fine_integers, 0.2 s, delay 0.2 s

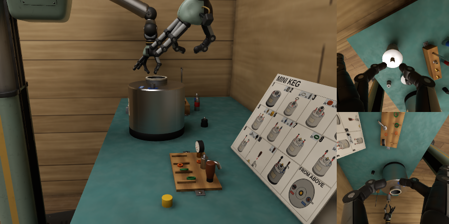R 449 -318 342, -2 33 -94, -100 -6 0, 25, tips 0 -22 129, 23 101 131, 0 21 131, -23 101 131. L 519 478 190, 1 0 -100, 76 -65 0, 27, tips 0 24 145, 23 -102 129, 0 -22 147, -23 -102 129. Base. Camera 178 -1038 388, 27 92 -28, 96 -28 0
44852,-31830,34191,-21055,19854,3591,2527,0,-2245,12887,2303,10081,13084,0,2052,13053,-2303,10101,13066,51917,47792,19016,28529,13141,167,2740,0,2351,14472,2303,-10247,12907,0,-2159,14662,-2303,-10245,12909,0,0,0

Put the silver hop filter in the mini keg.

44855,-31805,34188,-21053,19856,3588,2562,0,-2233,12892,2303,10312,12858,0,2062,13045,-2303,10323,12849,51228,47384,15898,28519,13148,170,2714,0,2407,14479,2303,-10278,12869,0,-2193,14671,-2303,-10276,12870,7,-1,2
